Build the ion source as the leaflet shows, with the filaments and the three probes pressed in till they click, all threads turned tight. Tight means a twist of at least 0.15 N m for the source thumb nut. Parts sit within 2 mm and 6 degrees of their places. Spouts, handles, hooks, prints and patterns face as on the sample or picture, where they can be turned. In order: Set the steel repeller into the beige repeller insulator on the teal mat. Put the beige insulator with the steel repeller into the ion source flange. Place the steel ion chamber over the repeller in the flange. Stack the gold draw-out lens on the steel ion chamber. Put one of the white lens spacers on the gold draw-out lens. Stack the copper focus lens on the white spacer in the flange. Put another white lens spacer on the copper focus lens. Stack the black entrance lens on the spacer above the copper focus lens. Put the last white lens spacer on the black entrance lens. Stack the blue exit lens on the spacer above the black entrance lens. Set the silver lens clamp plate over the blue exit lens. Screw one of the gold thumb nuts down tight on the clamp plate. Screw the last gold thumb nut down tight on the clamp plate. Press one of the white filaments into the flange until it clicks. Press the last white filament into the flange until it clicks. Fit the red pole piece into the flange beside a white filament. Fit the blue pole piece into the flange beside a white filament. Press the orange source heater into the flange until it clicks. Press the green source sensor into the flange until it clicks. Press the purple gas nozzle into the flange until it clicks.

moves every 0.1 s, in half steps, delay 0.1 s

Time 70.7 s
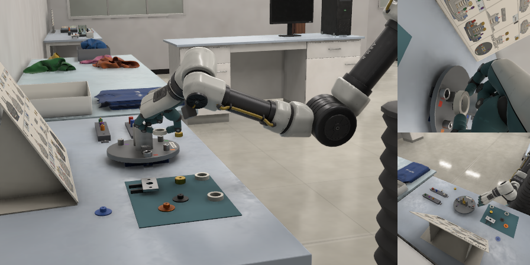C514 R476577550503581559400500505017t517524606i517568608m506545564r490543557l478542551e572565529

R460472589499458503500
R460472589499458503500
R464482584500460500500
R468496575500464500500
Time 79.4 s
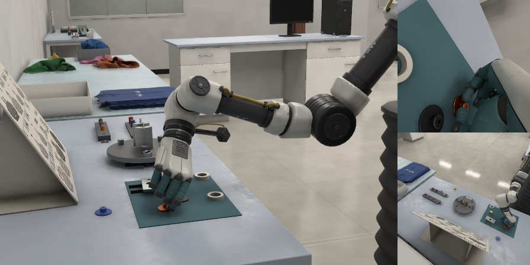C514 R483601490460591490525500403002t518533606i519558607m506543573r490540565l479539559e571565523

Rt500503499i500497499l501500497
Rm500500497r500500497
Rm500500497r499500497l500500498
Rm500500497l500500498
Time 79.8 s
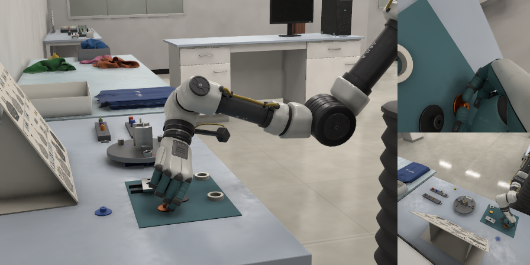C514 R483601490460591490525500403002t517534606i518558607m506544569r491540561l479539556e571565523

R502496499m500500497r500501498l500501498
R502492499
R502486499
R502476499499504503500m500501499r499501499l500501499
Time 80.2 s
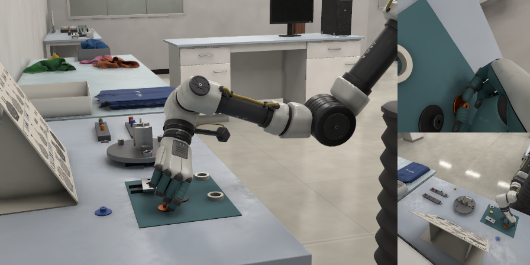C514 R483601490460591490525500403002t517534606i518558607m507544566r490541559l479540554e571565523

R503466501499510503500
R501450506500522500500
R497438518500532500500
R489444544500538500500
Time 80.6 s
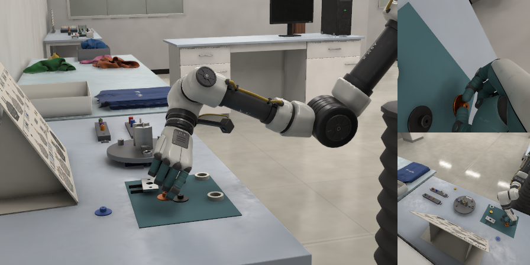C514 R483594491459591493516500401002t517534606i518558607m507545565r490542558l478541553e572566524

R484460570500542500500
R481472586500542500500
R480474588500542500500
R480474588500542500500
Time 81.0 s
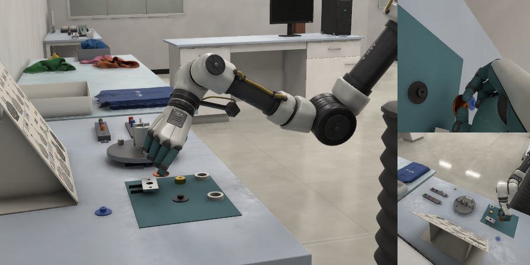C514 R479587505459591505488500401002t517534606i518558607m507545565r490542558l478541553e573566531

R479474589500544500500
R479476587501542502500
R478474588501542502500
R479474587503542501500
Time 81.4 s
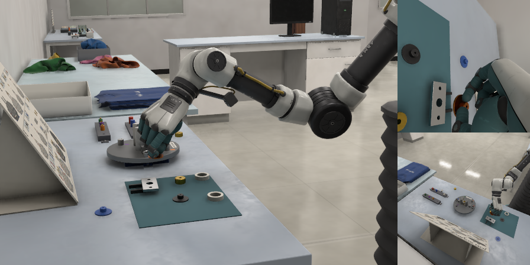C514 R475583522462591516461499408002t517534606i518558607m507545565r490542558l478541553e574565542

R479474589502544499500
R479474589500542500500
R479474589500542500500
R479474589501542502500
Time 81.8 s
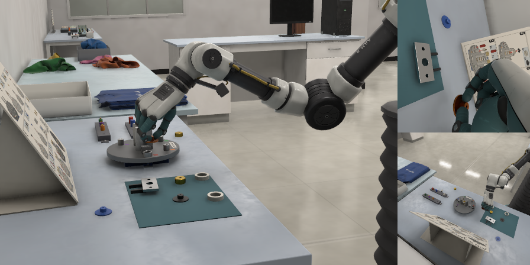C514 R471579540468591526437500423002t517534606i518558607m507545565r490542558l478541553e574562550

R478472588503542501500t501503499i501496499
R477474590503542501500t500503499
R477474590501542502500
R479474589500544500500r500501499
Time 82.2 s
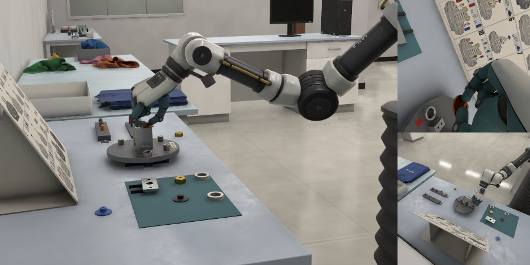C514 R466574558477591534417500443002t517534606i519557608m507545565r490542558l478541553e571557556

R479476587500542500500
R482488578501540502500i500496498
R484504568503534501500t501504498m500500499l500500499
R491526543503522501500t501505498i501495497m500500498r500501499
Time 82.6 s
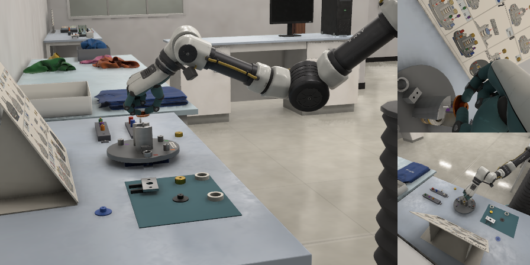C514 R463571573486591538406500465002t517534606i519557608m507545565r490542558l478541553e566552558

R496538521t501506497i501494496
R501532506t501507497r500500499
R503512501500500500500t501505498i501496498r500500499l500501499
Rt500503498i500497498
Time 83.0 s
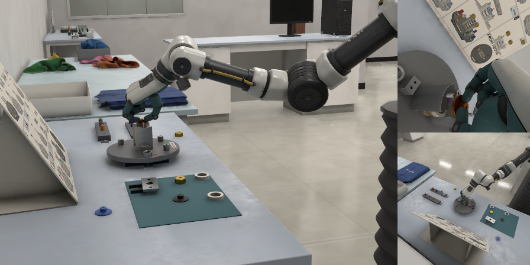C514 R461578580490591540403500475002t518534606i518557608m507545563r490543557l478541552e566552557

Rm500500501r500500501l501500501
hold
Rl501499501
R501500497501500502500
R501504497
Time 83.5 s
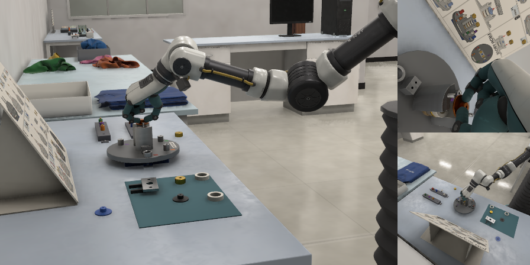C514 R461578580490591540403500475002t517534606i518557607m507544564r490543558l478541552e566552557

R502506496
R503502498
R503500498
hold
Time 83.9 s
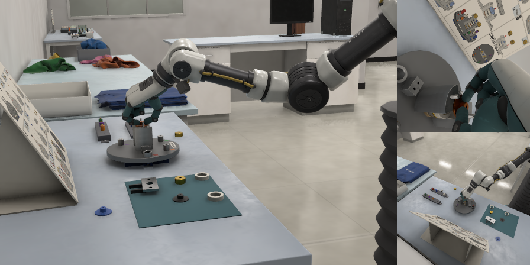C514 R461580579489591540403500475002t517534606i518557607m507544564r490543558l479541552e566553556

hold
hold
R502506499
R503516498
R503524498
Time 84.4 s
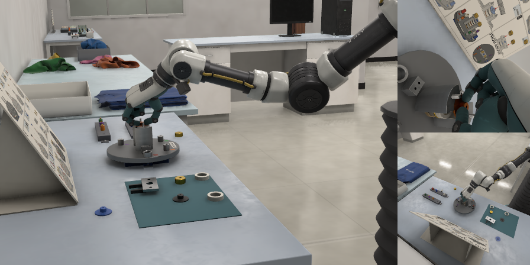C514 R461580579489591540403500475002t517534606i518557607m507544564r490543558l479541552e566553556

R503522498
R502516499
R502510499
hold
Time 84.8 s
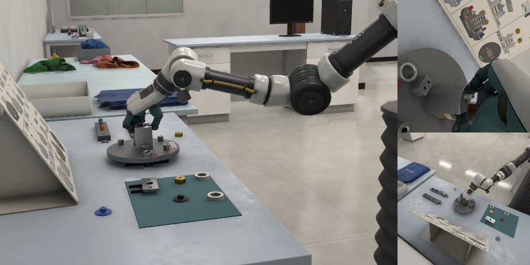C514 R461585579489591540403500475002t517534606i518558607m507544564r490543558l479541552e567554555

hold
hold
Rt500502499m500500501
Rt500501500i500499500
Rt500499500i500501500m500500499
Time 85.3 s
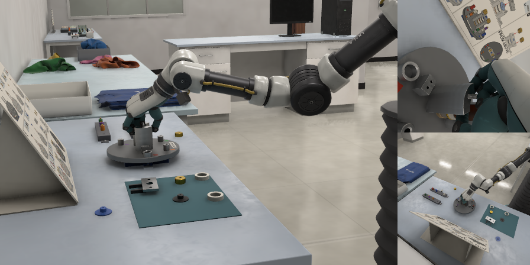C514 R461586579489591540403500475002t517534606i518557607m507544565r490543558l479541552e567554555

Rt500497500i500503500m500500499
Rt500494500i499506500
Rt499488501i498514500m500499505r500500502l500498502
Rm500500506r500498506l501497503
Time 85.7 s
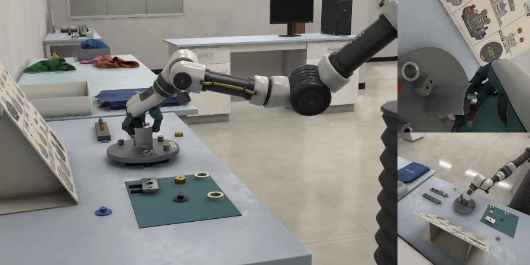C514 R461586579489591540403500475009t517529606i518562608m507544564r490543558l479541552e567554555

Rm500500506l500499505
Rt500499499m500500505r500500503
Rt500500499m500500504r500500502l500500503
Rr500500502
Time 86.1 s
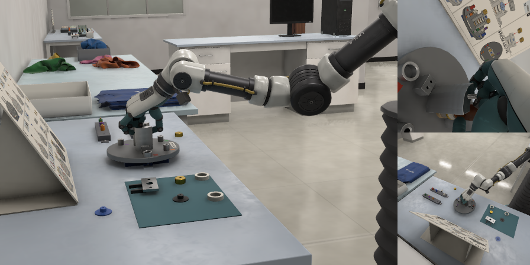C514 R461586579489591540403500475022t516521607i517573608m507544572r490541563l478539557e567554555

Rl501500502
R503492498r500499501
R503480498r500499501
R503466498
R502448499500496500500
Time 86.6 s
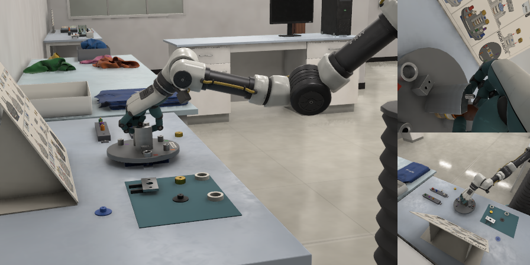C514 R461584579489591540403500475022t516521606i517573608m507544574r490540566l479539560e567554555

R504438495500490500500
R513436483501478502500
R526448466502470503500
R541478440503462505500
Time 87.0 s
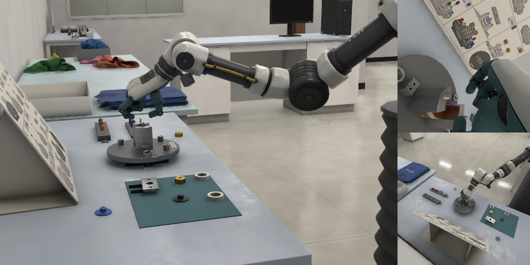C514 R462574578485591540406499466022t516521606i517573608m507544574r490540566l479539560e566552559

R554508419504460502500
R561528403504460502500
R562530400502460503500
R562532400502460503500
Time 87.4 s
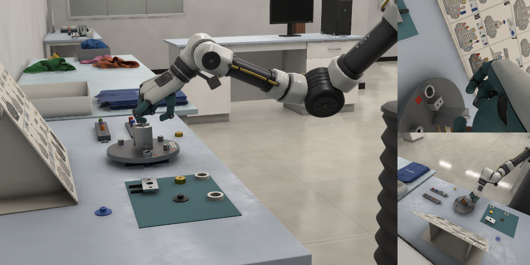C514 R470575565474589537416499445022t516521606i517573608m507544574r490540566l479539560e576557563

R563530402502458503500
R563530402502458503500
R563530402502458503500
R562530400502458503500
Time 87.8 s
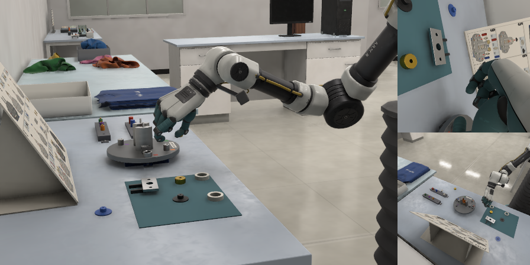C514 R481581546462588530434498425022t516521606i517573608m507544574r490540566l479539560e587564563

R561530403502460503500
R559530404502460503500
R559530404504460502500
R561530403504458502500
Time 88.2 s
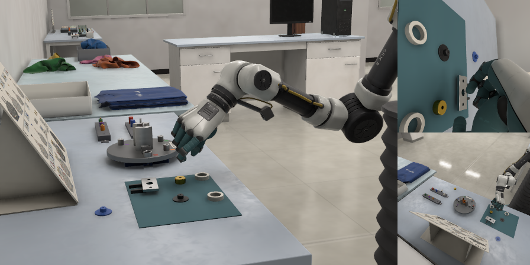C514 R494588524452586519460498408022t516521606i517573608m507544574r490540566l479539560e596571555

R559530404502458503500
R554526414501464502500
R542520431501470502500
R526510457501482502500
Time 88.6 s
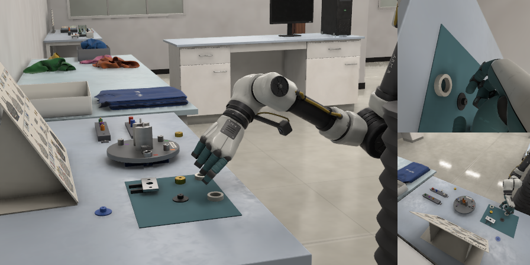C514 R503593508447584509482499402022t516521606i517573608m507544574r490540566l479539560e603577541

R512504481500492500500
hold
hold
hold
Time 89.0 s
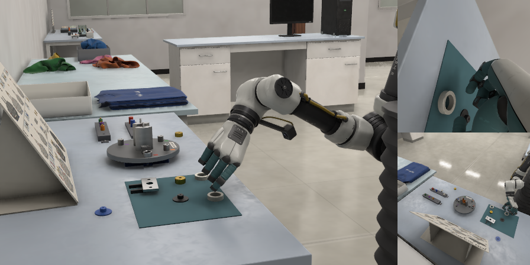C514 R507595503446584505491500400022t516521606i517573608m507544574r490540566l479539560e605579536

hold
hold
R499498498
hold
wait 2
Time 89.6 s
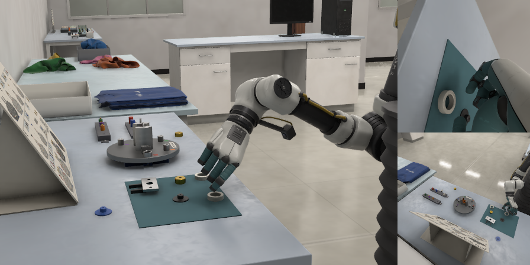C514 R506595503446584505491500400022t516521606i517573608m507544574r490540566l479539560e605579536

R503506498
R503516498
R503522498
R502520496
R501518497
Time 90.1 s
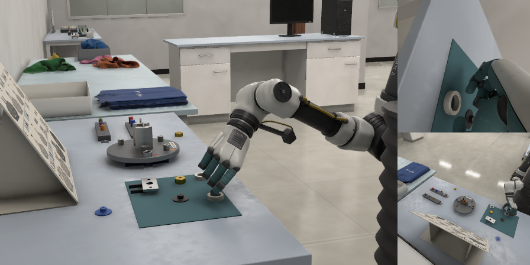C514 R506598503447584505491500400022t516521606i517573608m507544574r490540566l479539560e606579536

R502516499
R502510499
hold
hold
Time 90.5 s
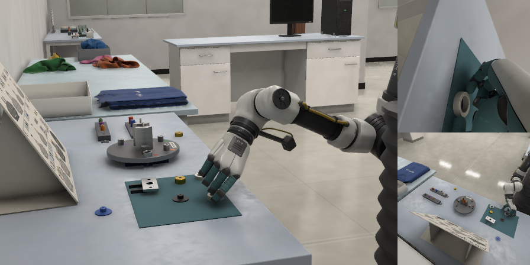C514 R506601503446584505491500400022t516521606i517573608m507544574r490540566l479539560e607579536

hold
Rt501505500i501495500
hold
Ri501495500
Rt500499500i500499500
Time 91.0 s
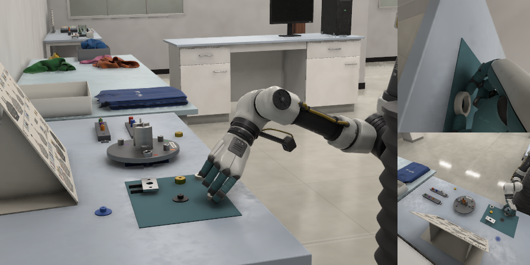C514 R507602502446584505490499400017t517524607i517570608m507544574r490540566l479539560e607579535

Rt499501499i500497498m500500499r500500498l500500498
Rt500504499i501495498m500500497r500500497l500500497
Rr500500497l501500497
Rm500500497r500500497l501501497
Rt501502499i500498500m500500497r500500497
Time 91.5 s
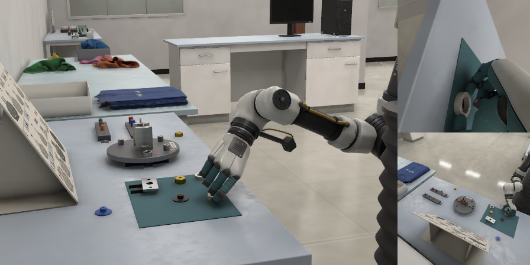C514 R507602503447584505490500400017t517524606i517568607m507544571r490540563l479539557e607579535

R501496497m500500497l500501498
R501494497r500501498
R501490497
R500484500500502500500
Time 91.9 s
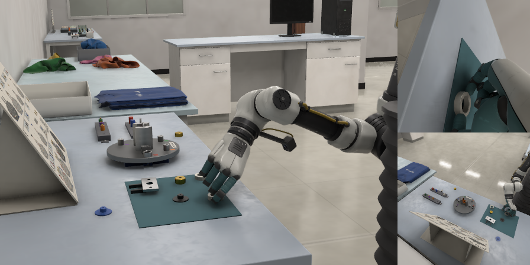C514 R507602502447584505491500400017t518525606i517569608m507544568r490540560l479540554e607579535

R500476500500504500500
R494466510501512502500
R482458529501522502500
R467456554500532500500
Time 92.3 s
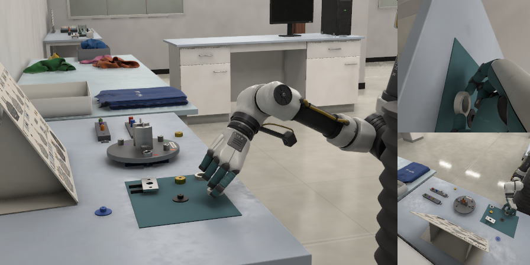C514 R506598503447584507487500401017t518525606i517569608m507544568r490541560l479540554e606579535

R453458574500538500500
R445464588500542500500
R443466592500542500500
R443464592501542502500
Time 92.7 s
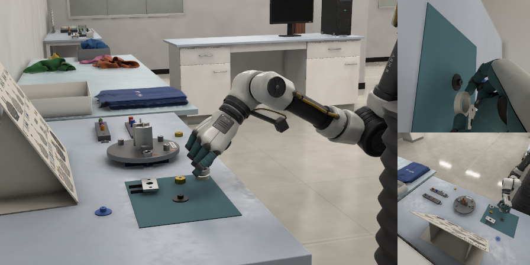C514 R500591514449584517468500405017t518525606i517569608m507544568r490541560l479540554e601576544

R445464591501542502500t499501500r500500501
R445464591501540502500
R445466591502540499500t499502500i500496499r499501500
R444464594502542499500m500500499r499501499
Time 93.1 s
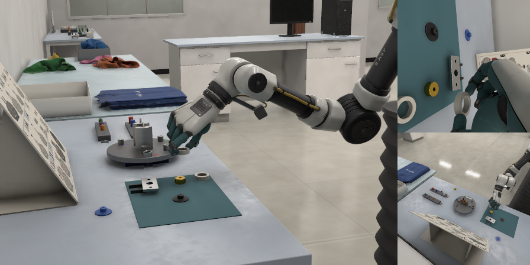C514 R487585535457584532440499420017t517525606i517569608m507544568r490541560l479540554e593571554

R443464592501542502500t500502499i501497499
R445464591501542502500t500503499
R445464591501540502500i500496499m500500499r500500499l500500499
R444464594501542502500t500504498i500496498m500500498r500501498l500501498
